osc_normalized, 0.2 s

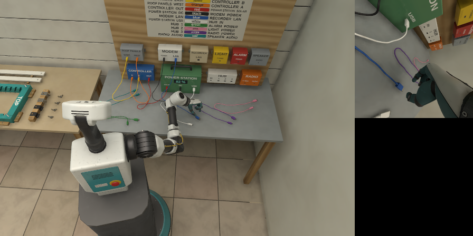R 429 -561 884, -39 -32 -87, 60 -80 3, 19, tips 15 23 125, 15 70 125, 6 43 74, -10 40 66, -21 39 59. Base. Camera -535 -200 2168, 59 -14 -80, -21 -98 1

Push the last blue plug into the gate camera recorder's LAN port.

[0.002, 0.003, -0.046, -0.062, 0.088, 0.000, 0.73, 0.004, 0.037, -0.006, 0.001, -0.038, -0.006, 0.000, 0.000, 0.000, 0.000, 0.000, 0.000, 0.000, 0.000, 0.000, 0.000, 0.000, 0.000]
